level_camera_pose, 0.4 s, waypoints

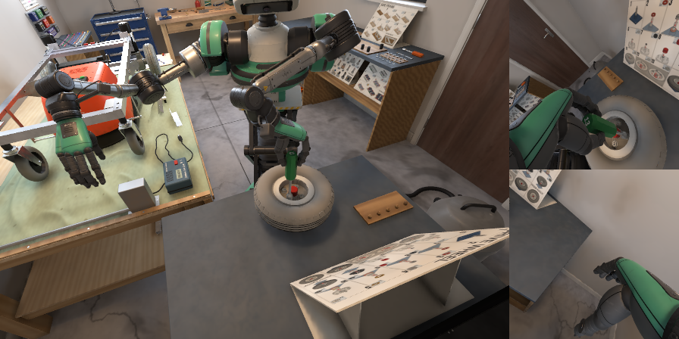R -448 409 471, 0 100 0, 39 0 -92, 95, tips 15 -8 124, 21 102 126, 4 102 125, -12 103 122, -27 100 104. L 69 433 485, -1 100 0, -98 -1 -22, 24, tips 14 -26 125, 25 -65 126, 6 -65 126, -10 -40 63, -21 -39 56. Base. Camera 690, -5 69 73, 100 7 0
R388602368500600500539500408095t500500500i500500500m500500500r500500500l500500500 L517608371499600500402499478024t500500500i500500500m500500500r500500500l500500500 B500500500

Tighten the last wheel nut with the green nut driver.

Rt500499500i500501499l500501499 L517608371499600499407499537009t502485496i498509498m500505499r500500496l500499497
